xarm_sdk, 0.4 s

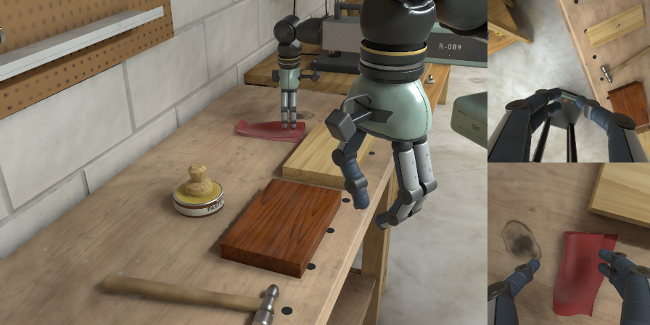R 421 -613 48, -4 -8 -100, 46 89 -9, 88, tips 0 -53 145, 12 52 147, -12 52 146. L 689 213 307, 2 -1 -100, 32 -95 2, 21, tips 0 20 145, 12 -18 146, -12 -18 146. Camera 969 613 615, -28 -84 -47, -94 34 -5
right.set_servo_cartesian([420.5, -613.2, 47.5, -175.1, -0.1, 152.8])
right.set_gripper_position(595)
right.move_thumb(0.0, -52.8, 145.3)
right.move_index(11.5, 52.5, 146.6)
right.move_middle(-11.5, 52.5, 146.4)
left.set_servo_cartesian([689.5, 213.1, 306.5, 179.0, -0.7, 18.7])
left.set_gripper_position(140)
left.move_thumb(0.0, 19.6, 145.1)
left.move_index(11.5, -18.4, 146.4)
left.move_middle(-11.5, -18.1, 146.0)

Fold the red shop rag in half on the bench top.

right.set_servo_cartesian([425.8, -617.0, 58.8, -175.8, -0.3, 151.8])
right.set_gripper_position(437)
right.move_thumb(0.0, -41.8, 145.3)
right.move_index(11.5, 40.5, 146.6)
right.move_middle(-11.5, 39.5, 146.4)
left.set_servo_cartesian([689.6, 213.1, 306.5, 179.0, -0.7, 18.7])
left.move_thumb(0.0, 19.4, 145.0)
left.move_index(11.5, -18.8, 146.2)
left.move_middle(-11.5, -18.4, 145.9)
